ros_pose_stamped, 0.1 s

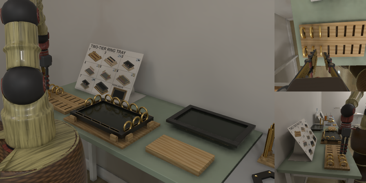R 393 559 76, 0 5 -100, 7 -100 -5, 24. Base. Camera -325 -807 635, 68 63 -37, 69 -73 2
pose: {position: {x: 0.3925, y: 0.5586, z: 0.0764}, orientation: {x: -0.999, y: -0.033, z: -0.001, w: 0.023}}
gripper: {position: 0.0242}
base: {forward: 0.0000, left: 0.0000, turn_left: 0.000}

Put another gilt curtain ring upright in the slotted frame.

pose: {position: {x: 0.3931, y: 0.5575, z: 0.0764}, orientation: {x: -0.999, y: -0.033, z: 0.000, w: 0.027}}
